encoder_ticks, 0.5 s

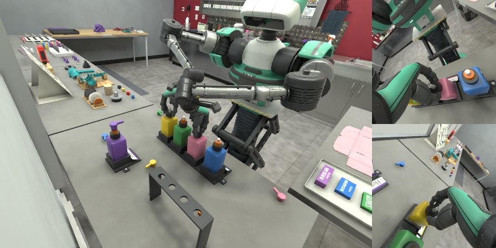R joints 112 34 -116 111 83 -105 158, 431 -177 155, 0 0 -100, 10 -100 0, 31, tips 15 23 124, 25 68 126, 5 69 125, -10 42 56, -22 41 51. L joints 95 15 -98 69 127 -97 -112, 436 13 156, -1 0 -100, 97 25 -1, 31, tips 14 -23 124, 24 -67 125, 7 -70 125, -10 -43 56, -22 -42 51. Torso joints 270. Base. Camera 901 392 561, -61 -59 -53, -73 68 8
3318,2433,732,3316,2995,859,3851,31,15,23,124,25,68,126,5,69,125,-10,42,56,-22,41,51,3127,2221,936,2836,3489,944,776,31,14,-23,124,24,-67,125,7,-70,125,-10,-43,56,-22,-42,51,270,0,0,2048

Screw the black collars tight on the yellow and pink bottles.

3392,2551,658,3499,2766,1032,3508,43,15,18,124,24,76,126,5,76,125,-10,41,60,-22,40,54,3140,2392,925,3035,3495,1241,1164,44,15,-17,124,24,-77,125,7,-77,125,-10,-42,59,-22,-41,54,270,0,0,2048
